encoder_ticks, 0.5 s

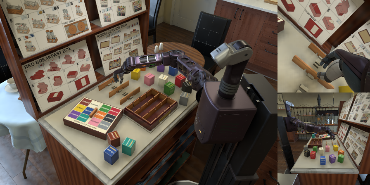R joints 31 79 -39 83 51 -57 56, 462 -554 93, 0 0 -100, 70 -71 0, 18, tips 13 24 104, 20 55 105, 5 54 105, -9 34 55, -18 32 50. Torso joints 738. Base. Camera 447 640 994, -7 -77 -64, -100 7 3
2396,2950,1606,2993,2630,1395,2689,18,13,24,104,20,55,105,5,54,105,-9,34,55,-18,32,50,738,0,0,2048

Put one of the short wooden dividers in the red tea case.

2376,2934,1598,2975,2612,1425,2701,18,13,24,104,20,55,105,5,54,105,-9,34,55,-18,32,50,738,0,0,2048
